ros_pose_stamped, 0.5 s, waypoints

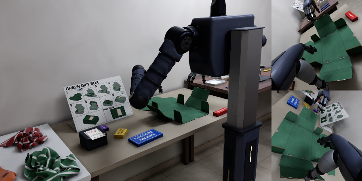R 455 -260 182, 3 13 -99, 21 97 14, 96, tips 15 -12 123, 21 105 124, 4 106 126, -12 103 122, -29 100 104. L 438 120 181, 4 -13 -99, -30 94 -14, 96, tips 15 13 123, 24 -106 124, 7 -106 125, -10 -40 66, -21 -39 60. Base. Camera -809 959 658, 84 -47 -28, -51 -86 -7
right_pose: {position: {x: 0.4550, y: -0.2596, z: 0.1816}, orientation: {x: 0.108, y: 0.992, z: 0.068, w: 0.005}}
right_gripper: {position: 0.0960}
right_thumb: {thumb_x: 0.0154, thumb_y: -0.0124, thumb_z: 0.1230}
right_index: {index_x: 0.0211, index_y: 0.1054, index_z: 0.1243}
right_middle: {middle_x: 0.0040, middle_y: 0.1055, middle_z: 0.1259}
right_ring: {ring_x: -0.0124, ring_y: 0.1035, ring_z: 0.1220}
right_little: {little_x: -0.0285, little_y: 0.1002, little_z: 0.1043}
left_pose: {position: {x: 0.4378, y: 0.1203, z: 0.1810}, orientation: {x: -0.155, y: 0.986, z: -0.067, w: 0.011}}
left_gripper: {position: 0.0960}
left_thumb: {thumb_x: 0.0151, thumb_y: 0.0126, thumb_z: 0.1229}
left_index: {index_x: 0.0236, index_y: -0.1056, index_z: 0.1242}
left_middle: {middle_x: 0.0067, middle_y: -0.1065, middle_z: 0.1252}
left_ring: {ring_x: -0.0096, ring_y: -0.0399, ring_z: 0.0660}
left_little: {little_x: -0.0214, little_y: -0.0391, little_z: 0.0598}
base: {forward: 0.0000, left: 0.0000, turn_left: 0.000}

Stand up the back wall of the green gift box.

right_pose: {position: {x: 0.4500, y: -0.2359, z: 0.1864}, orientation: {x: 0.056, y: 0.998, z: 0.029, w: 0.005}}
right_gripper: {position: 0.0782}
right_thumb: {thumb_x: 0.0154, thumb_y: -0.0005, thumb_z: 0.1242}
right_index: {index_x: 0.0209, index_y: 0.0979, index_z: 0.1258}
right_middle: {middle_x: 0.0041, middle_y: 0.0952, middle_z: 0.1254}
right_ring: {ring_x: -0.0125, ring_y: 0.0965, ring_z: 0.1219}
right_little: {little_x: -0.0281, little_y: 0.0981, little_z: 0.1055}
left_pose: {position: {x: 0.3868, y: 0.0908, z: 0.1772}, orientation: {x: -0.101, y: 0.992, z: -0.034, w: 0.060}}
left_gripper: {position: 0.0647}
left_thumb: {thumb_x: 0.0152, thumb_y: -0.0076, thumb_z: 0.1241}
left_index: {index_x: 0.0235, index_y: -0.0824, index_z: 0.1254}
left_middle: {middle_x: 0.0066, middle_y: -0.0869, middle_z: 0.1252}
left_ring: {ring_x: -0.0096, ring_y: -0.0400, ring_z: 0.0654}
left_little: {little_x: -0.0213, little_y: -0.0392, little_z: 0.0594}
